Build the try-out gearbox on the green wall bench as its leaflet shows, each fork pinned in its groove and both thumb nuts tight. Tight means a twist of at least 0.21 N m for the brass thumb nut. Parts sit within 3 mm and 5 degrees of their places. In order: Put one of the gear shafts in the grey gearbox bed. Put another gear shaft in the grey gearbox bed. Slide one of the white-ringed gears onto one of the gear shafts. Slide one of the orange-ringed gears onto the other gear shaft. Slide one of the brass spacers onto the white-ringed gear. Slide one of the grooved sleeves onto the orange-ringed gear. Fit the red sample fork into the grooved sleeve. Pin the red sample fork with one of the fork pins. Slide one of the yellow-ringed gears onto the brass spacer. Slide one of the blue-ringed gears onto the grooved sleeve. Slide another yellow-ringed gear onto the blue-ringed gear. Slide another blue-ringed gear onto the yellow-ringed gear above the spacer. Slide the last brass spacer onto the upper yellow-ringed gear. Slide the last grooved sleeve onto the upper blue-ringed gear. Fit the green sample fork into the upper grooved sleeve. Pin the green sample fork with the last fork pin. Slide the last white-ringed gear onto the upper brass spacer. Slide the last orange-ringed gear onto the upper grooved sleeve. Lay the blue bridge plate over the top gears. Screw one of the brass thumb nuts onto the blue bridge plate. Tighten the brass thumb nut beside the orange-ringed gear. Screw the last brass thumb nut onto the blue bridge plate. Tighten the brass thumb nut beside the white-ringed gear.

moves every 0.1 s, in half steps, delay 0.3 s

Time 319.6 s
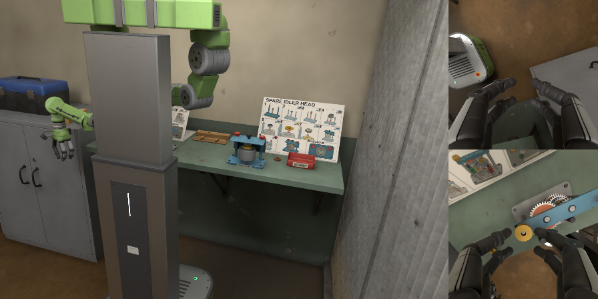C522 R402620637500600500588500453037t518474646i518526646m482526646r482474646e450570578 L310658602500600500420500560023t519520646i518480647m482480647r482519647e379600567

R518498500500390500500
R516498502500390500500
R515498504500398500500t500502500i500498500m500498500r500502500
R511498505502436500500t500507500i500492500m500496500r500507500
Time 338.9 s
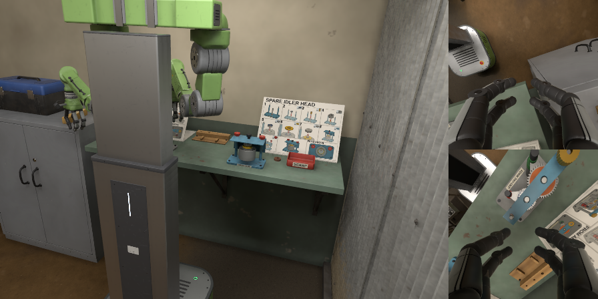C522 R448615640499600500454499589039t518472646i518528646m482527646r482473646e474580572 L323625626500600500420500560023t519520646i518480647m482480647r482519647e377587576

R606506492 L551534536
R606508490 L531526523
R606508490 L515520508
R604506490
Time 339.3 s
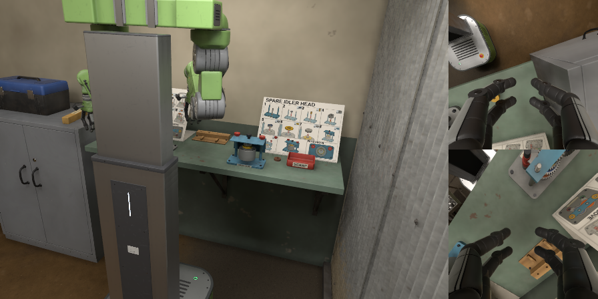C522 R470616638499600500454500589039t518472646i518528646m482527646r482473646e483581567 L337633637500600499420500560023t519520646i518480647m482480647r482519647e381592578

R600508491 L502502498
R583520490
R560530493
R532530496
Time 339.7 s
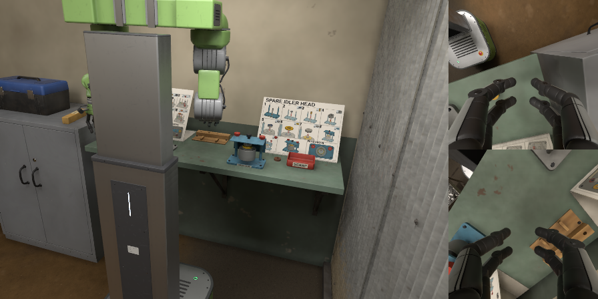C522 R493618636499600500454500589039t518472646i518528646m482527646r482473646e491582564 L339636639500600500420500560023t519520646i518480647m482480647r482519647e382594578

R510522499
R502512498
hold
Re500458484 Le504476496
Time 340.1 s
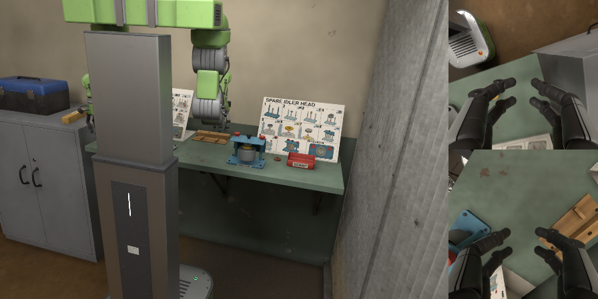C522 R501624636500600500454500589039t518472646i518528646m482527646r482473646e493586563 L339636639500600500420500560023t519520646i518480647m482480647r482519647e382594578

Re498456484
Re498456484
Re498456484
Re498456484
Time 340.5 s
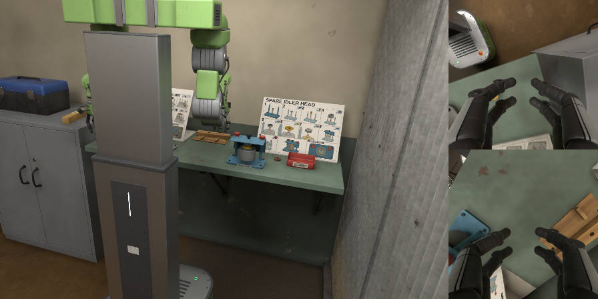C522 R501624636500600500454500589039t518472646i518528646m482527646r482473646e493587563 L339636639500600500420500560023t519520646i518480647m482480647r482519647e382592578

Re498456484
hold
R500500498
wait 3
R500494498 L502494498
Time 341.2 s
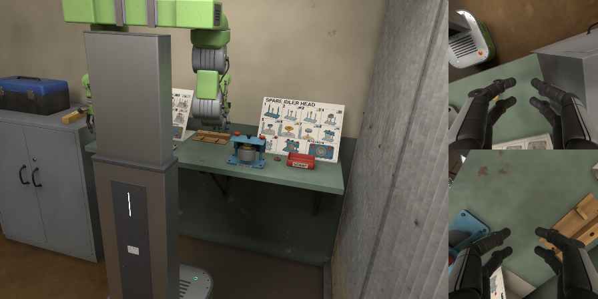C522 R501625636500600500454500589039t518472646i518528646m482527646r482473646e493587563 L339636639500600500420500560023t519520646i518480647m482480647r482519647e382591578

R500482498e500484500 L502482498e500484500
R502466498e500468500 L502466498e500468500
R502454496e500458502 L500452496e500458502
R502448496e500454502 L500448496e498454502
R500450498e500452502 L502448498e500452502
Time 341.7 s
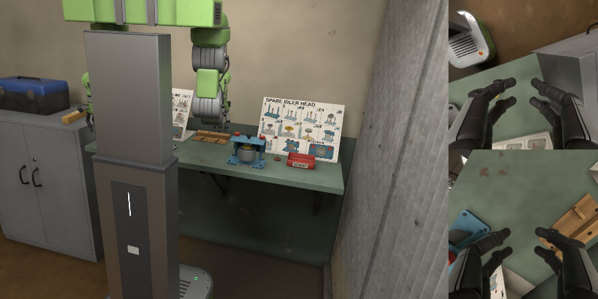C522 R501621636500600500454500589039t518472646i518528646m482527646r482473646e493583563 L339632639500600500420500560023t519520646i518480647m482480647r482519647e382588578

R502454498e500454500 L502454498e500454502
R502456498e500456500 L502456498e500456500
R502460498e500460500 L502460498e500458500
R500472498e500468498 L502470498e500466500
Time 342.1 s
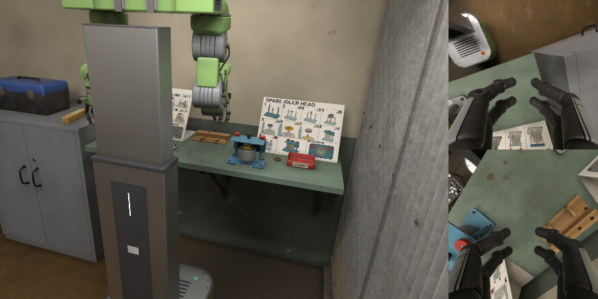C522 R501610636500600500454500589039t518472646i518528646m482527646r482473646e493573564 L339621639500600500420500560023t519520646i518480647m482480647r482519647e382577578

R500486498e500484498 Le500482500
hold
R502498498 L500498498
hold
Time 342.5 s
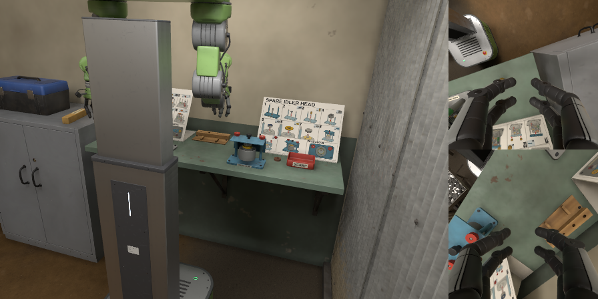C522 R501604636500600500454500589039t518472646i518528646m482527646r482473646e493566563 L339615639500600500420500560023t519520646i518480647m482480647r482519647e382570577

hold
L513508494
L527522493
L547540492
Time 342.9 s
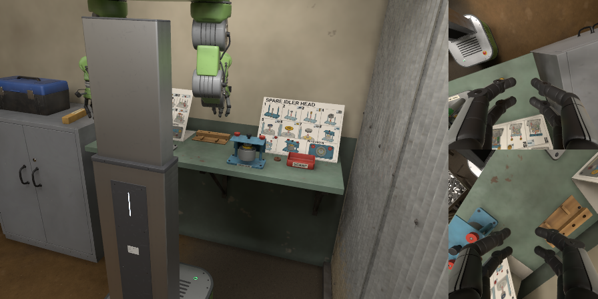C522 R501604636500600500454500589039t518472646i518528646m482527646r482473646e493566563 L339615639500600500420500560023t519520646i518480647m482480647r482519647e382570577

L564556493
L571566490
L571568488
L555564492
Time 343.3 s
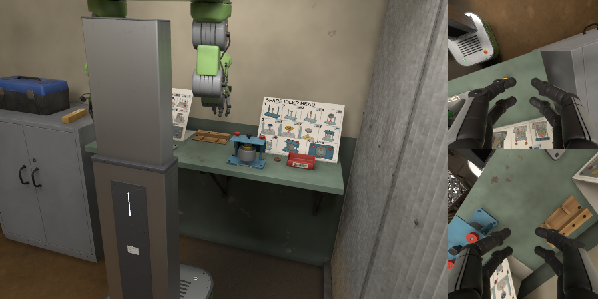C522 R501604636500600500454500589039t518472646i518528646m482527646r482473646e493566563 L348624638500600500420500560023t519520646i518480647m482480647r482519647e387575573

L538558494
L520542496
L506524497
L500510498
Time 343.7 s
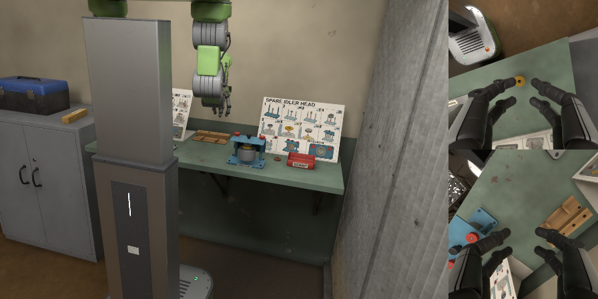C522 R501604636500600500454500589039t518472646i518528646m482527646r482473646e493566563 L359637636500600500420500560023t519520646i518480647m482480647r482519647e391580567

L500504498
hold
hold
hold
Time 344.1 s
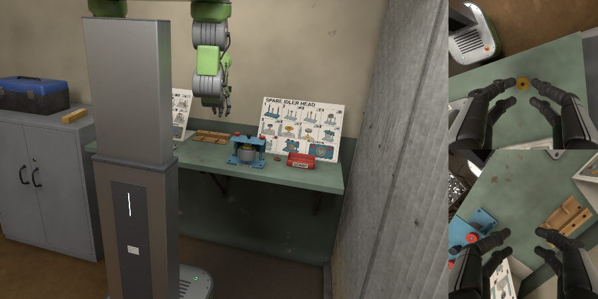C522 R501604636500600500454500589039t518472646i518528646m482527646r482473646e493566563 L361642636500600500420500560023t519520646i518480647m482480647r482519647e392581566

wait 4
L500508496
L501520494
L502528496
L500530498t500498500i500503500m500503500r500497500
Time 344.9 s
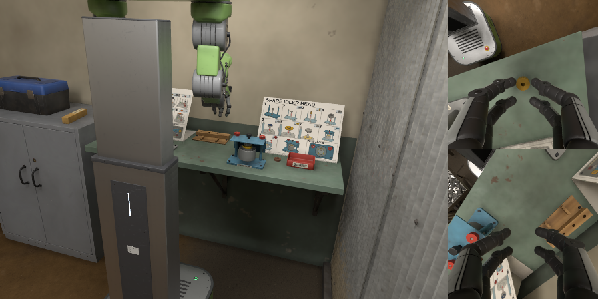C522 R501604636500600500454500589039t518472646i518528646m482527646r482473646e493566563 L361642636500600500420500560023t519520646i518480647m482480647r482519647e392582565

L500526496t500495500i500505500m500505500r500495500
L500516498r500494500
L500508498t500495500i500505500m500505500r500494500
Lt500495500i500505500m500505500r500494500
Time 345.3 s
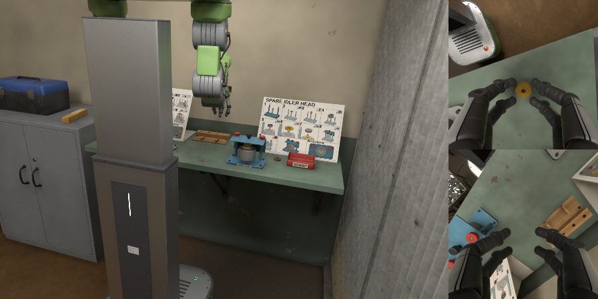C522 R501604636500600500454500589039t518472646i518528646m482527646r482473646e493566563 L361649635500600500420500560021t519519646i518481647m482481647r482518647e392583565

Li500505500m500505500
Lt500499500i500502499m500502499r500497499
Lt500497498i500506497m500506497r500493496
Lt500495497i500509495m500509495r500490494
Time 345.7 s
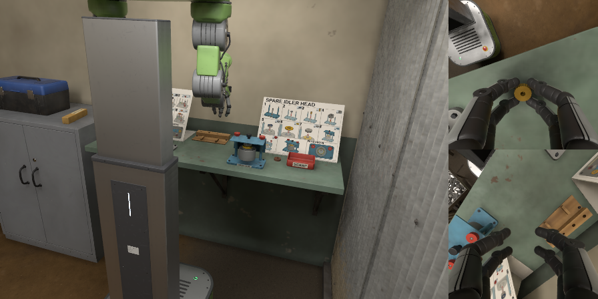C522 R501604636500600500454500589039t518472646i518528646m482527646r482473646e493566563 L361650636500600500420500560009t519512646i518487647m482487647r482512647e392583565

L502496498i500508496r500491495
L502484498t500495498i500508497m500508497r500491497
L502468500
L513446509
